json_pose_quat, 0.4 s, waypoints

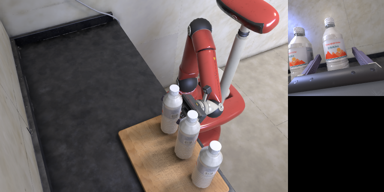R 371 337 915, 88 0 48, 0 -100 0, 100. Camera 687 780 1635, -27 -58 -77, -90 43 0
{"arm": {"position": [0.371, 0.337, 0.915], "rotation": [0.000, 0.512, 0.001, 0.859], "gripper": 0.100}}

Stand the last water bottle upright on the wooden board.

{"arm": {"position": [0.297, 0.338, 0.946], "rotation": [0.000, 0.512, 0.000, 0.859]}}
